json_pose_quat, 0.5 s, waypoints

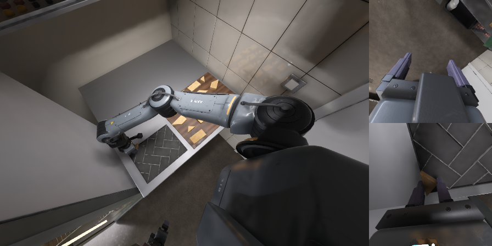R 539 -54 66, -1 0 -100, -91 42 1, 33. L 170 251 37, 0 0 -100, 0 -100 0, 94. Base. Head -64 67. Camera 185 -52 842, 17 -35 -92, -90 -43 0
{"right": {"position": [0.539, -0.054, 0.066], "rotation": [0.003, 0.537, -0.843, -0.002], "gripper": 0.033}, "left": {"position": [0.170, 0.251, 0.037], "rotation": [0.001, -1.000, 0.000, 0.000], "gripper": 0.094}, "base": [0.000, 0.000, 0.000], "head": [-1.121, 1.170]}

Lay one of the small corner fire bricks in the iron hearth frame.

{"right": {"position": [0.551, -0.042, 0.062], "rotation": [0.003, 0.539, -0.842, 0.000], "gripper": 0.025}, "left": {"position": [0.170, 0.250, 0.037], "rotation": [0.000, -1.000, 0.000, 0.000]}, "head": [-1.120, 1.170]}
